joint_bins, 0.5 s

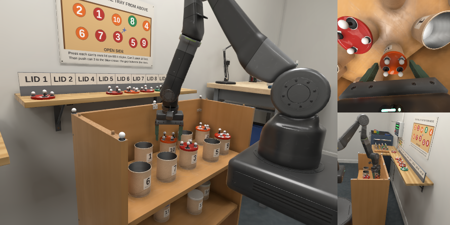R joints -10 51 107 -29 18 80, 513 -13 92, 13 -12 -98, 68 73 0, 88. Torso joints 385. Base. Camera -37 589 390, 66 -72 -22, -73 -68 4

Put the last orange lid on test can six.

126 92 119 174 171 82 204 128 128 128 128
